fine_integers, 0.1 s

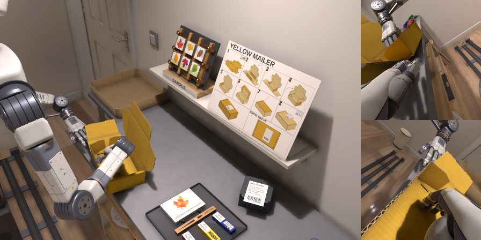R 381 -40 856, 3 11 -99, 2 99 11, 82, tips 15 -1 124, 21 92 126, 4 100 126, -13 95 121, -28 95 107. L 333 232 825, 2 -24 -97, -13 96 -24, 33, tips 55 -104 74, 26 -143 97, 3 -161 92, -17 -145 98, -40 -123 85. Base. Camera -53 -1118 1899, 49 65 -58, 79 -61 -1
38085,-4038,85627,366,31039,1695,8197,1469,-106,12435,2051,9220,12561,398,9963,12633,-1282,9511,12128,-2781,9454,10724,33350,23245,82525,-2051,31096,-3789,3305,5527,-10390,7405,2640,-14294,9665,305,-16095,9182,-1725,-14521,9763,-4025,-12318,8475,0,0,0

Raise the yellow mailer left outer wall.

37975,-4076,85194,300,31122,1379,8369,1477,-97,12438,2051,9147,12571,497,10349,12613,-1278,9528,12127,-2799,9573,10707,33389,22945,80730,-2068,31067,-3978,3556,5623,-10397,7402,2641,-14290,9669,405,-16695,7982,-1715,-14520,9771,-4032,-12379,8410,-2,-2,-1
